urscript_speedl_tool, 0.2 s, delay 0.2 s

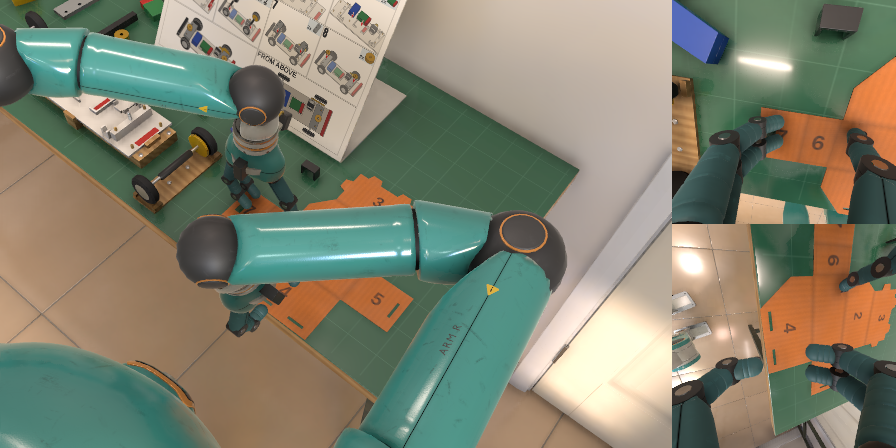R -42 811 419, 23 93 28, 58 -37 73, 40, tips 0 -29 130, 12 28 131, -12 28 131. L -84 849 600, -6 100 4, 84 7 -53, 68, tips 0 77 145, 12 -8 146, -12 -8 146. Base. Camera 869, 4 84 55, 100 -5 0

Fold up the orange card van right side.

speedl(in_tool([0.007, -0.043, 0.014, -0.09, 0.01, 0.00]), a=5) # right
rq_move(174) # right
set_thumb([0.000, 0.000, 0.000]) # right
set_index([0.000, 0.000, 0.000]) # right
set_middle([0.000, 0.000, 0.000]) # right
speedl(in_tool([-0.045, -0.003, 0.001, 0.00, 0.00, 0.00]), a=5) # left
rq_move(122) # left
set_thumb([0.000, 0.000, 0.000]) # left
set_index([0.000, 0.000, 0.000]) # left
set_middle([0.000, 0.000, 0.000]) # left
set_base([0.000, 0.000, 0.00])
